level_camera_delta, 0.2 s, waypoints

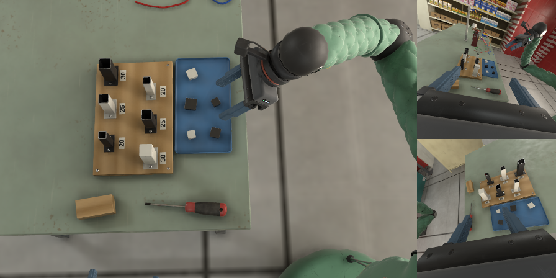R 1 1022 369, -70 70 -18, -8 17 98, 69. L -189 1000 5, 12 24 96, 99 -8 -10, 110. Camera 2086, -3 96 27, 100 3 0

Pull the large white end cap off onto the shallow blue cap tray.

R453512481505501492493 L500500500500500500500
